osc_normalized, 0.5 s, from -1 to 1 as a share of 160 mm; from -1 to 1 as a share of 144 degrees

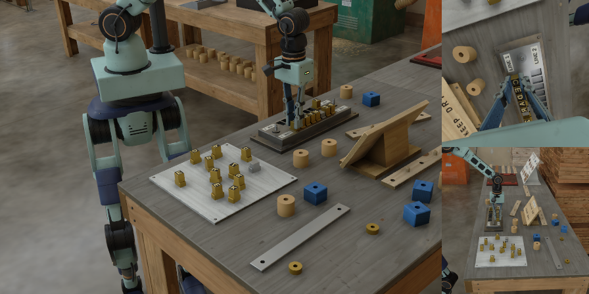R 403 402 57, 1 0 -100, -93 -36 -1, 19. Base. Camera 1637 -174 704, -85 24 -47, 31 95 -7

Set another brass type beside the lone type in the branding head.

[0.000, -0.001, 0.018, 0.000, 0.000, 0.000, 0.51, 0.000, 0.000, 0.000]
